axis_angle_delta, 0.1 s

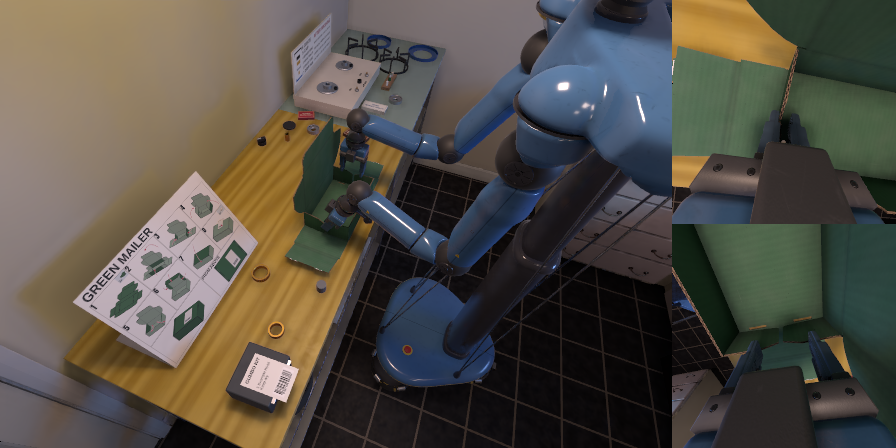R 531 -129 85, 2 0 -100, 100 2 2, 67. L 516 125 52, 45 1 -89, 3 -100 0, 16. Base. Camera 208 802 1003, 23 -57 -79, -91 -41 3

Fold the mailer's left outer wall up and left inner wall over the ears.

right position: -0.2 -0.1 -1.1; rotation: -0.02 1.00 -0.01 0.9; gripper: 6.9
left position: -0.1 0.2 3.3; rotation: 0.17 0.99 0.00 2.0; gripper: 1.9
base: 0.0 0.0 0.0
